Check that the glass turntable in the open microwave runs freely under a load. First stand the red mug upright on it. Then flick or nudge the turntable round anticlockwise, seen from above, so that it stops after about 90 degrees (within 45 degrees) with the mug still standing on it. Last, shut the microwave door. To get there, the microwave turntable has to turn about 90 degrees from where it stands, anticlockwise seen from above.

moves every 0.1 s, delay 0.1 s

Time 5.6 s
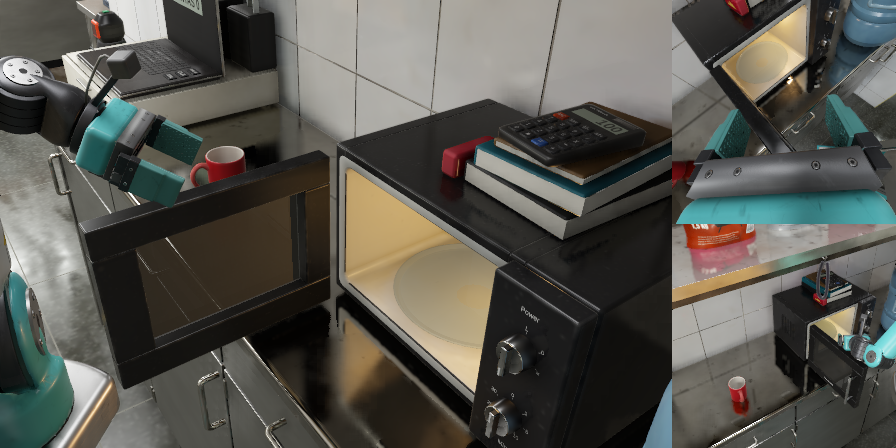C533 R455588415588547498498499400094e408512374

hold
R500497500
R500490500e500491500
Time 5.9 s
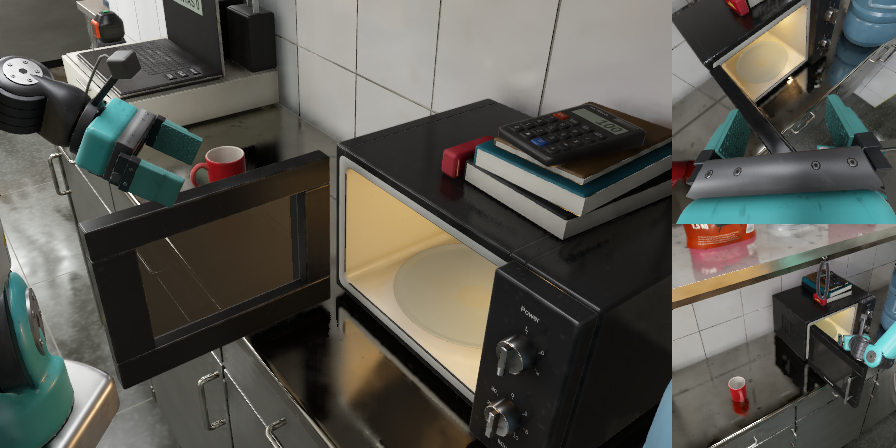C533 R455588415588547498498499400094e408512374

R500483500e500482501
R500481500e499479502
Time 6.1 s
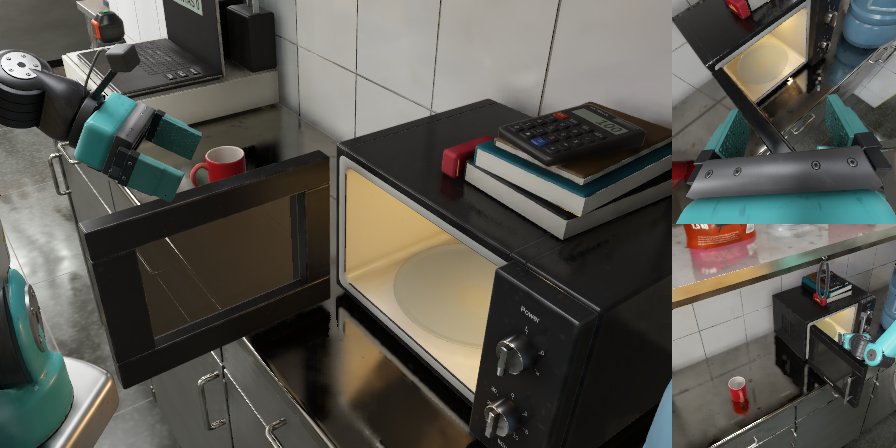C533 R455585415588547498498500400094e409510374

R500487500e499485502
hold
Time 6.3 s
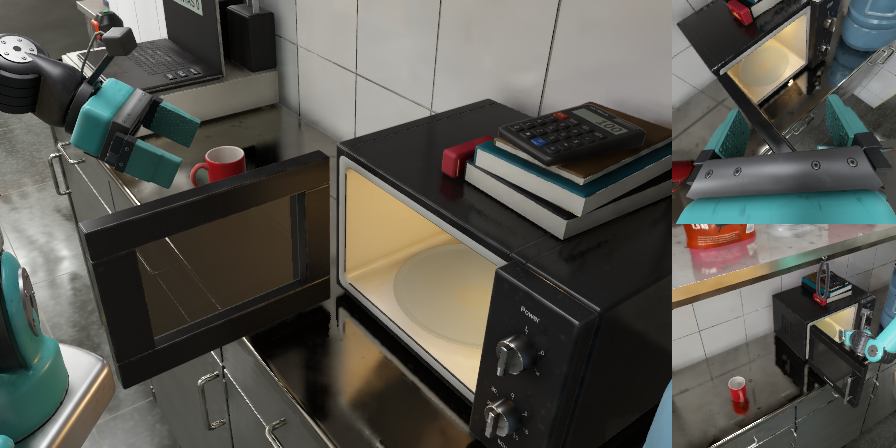C533 R455581415588547498498500400094e408504374

hold
hold
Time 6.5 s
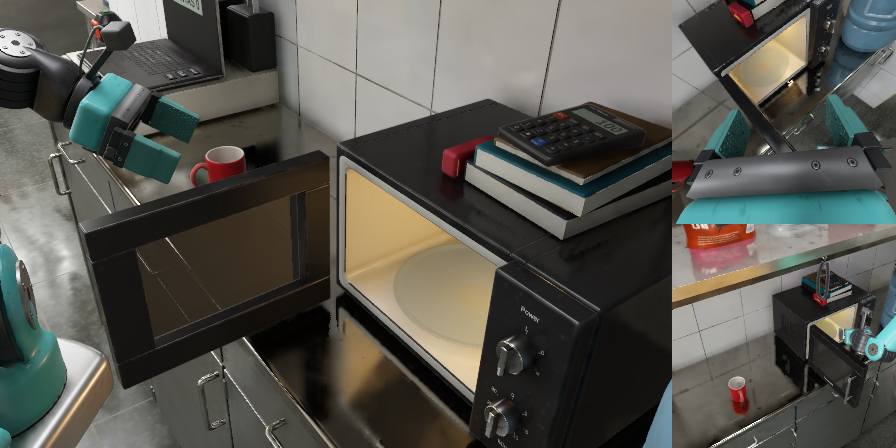C533 R455581415588547498498499400094e408504375

hold
hold
R499500503502500500500
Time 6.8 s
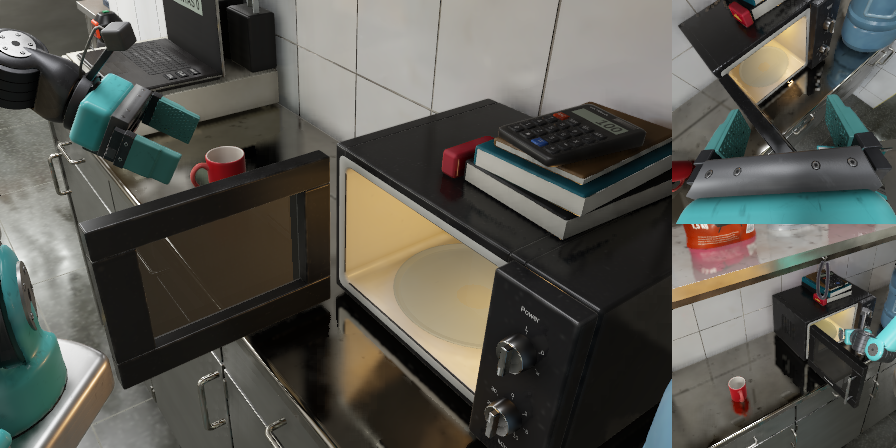C533 R455581415588547498498499400094e408504374

R498501508505501500500
R496503516510502500500
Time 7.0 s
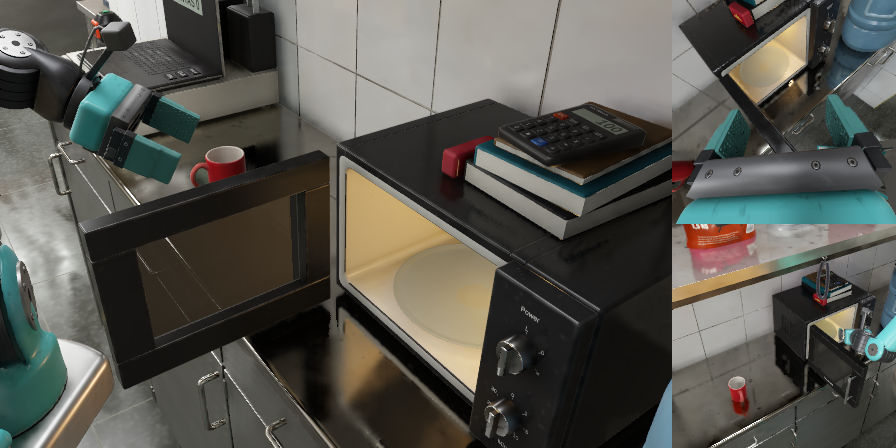C533 R455581415588547499498501400094e408504375

R495505523515503501500
R492507532521505502500
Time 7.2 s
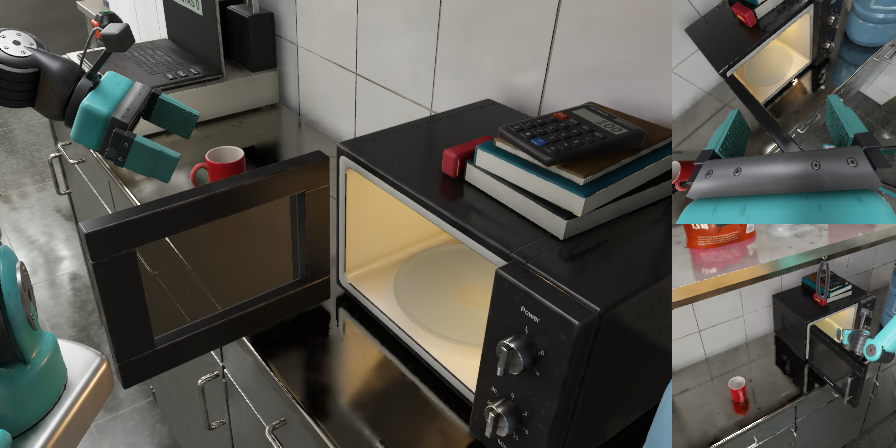C533 R454582419588547501496510401094e407505378

R491509540526506503500
R489512547530507504500
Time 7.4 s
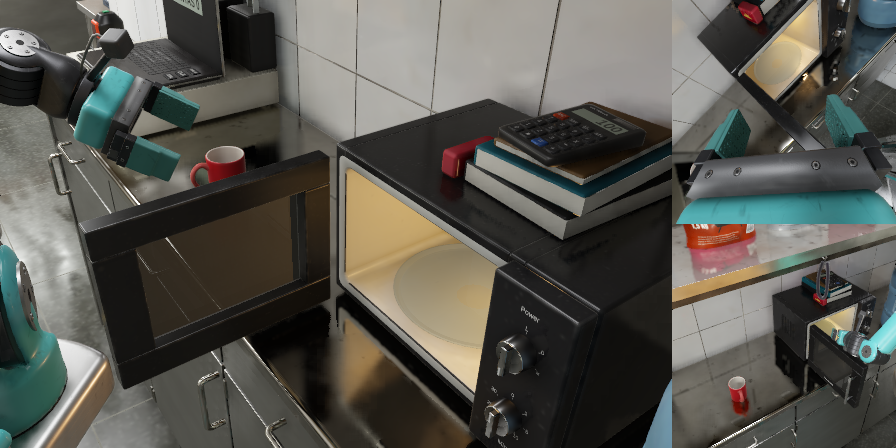C533 R453583427588548505491526404094e406507383

R488514550532507506500
R487518552534508507500
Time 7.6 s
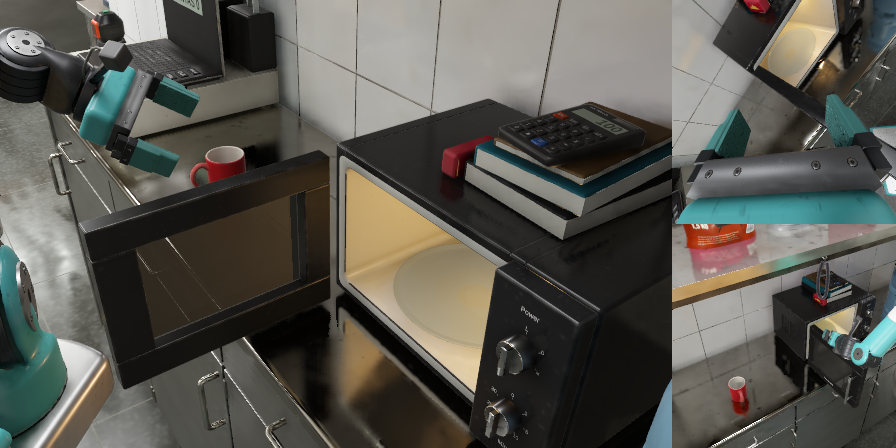C533 R451585434587548510487541410094e405508386

R488521551535509509500
R488525550535509511500
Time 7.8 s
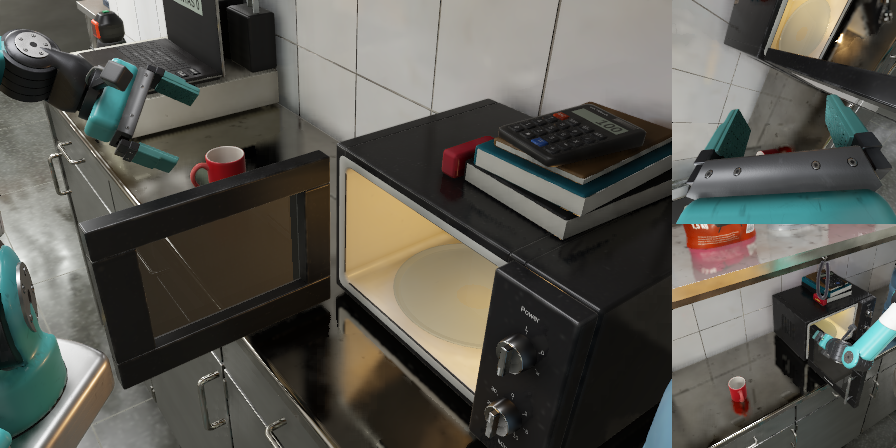C533 R449589445585549517480561423094e403512392

R488528548536509512500
R488531547535509514500
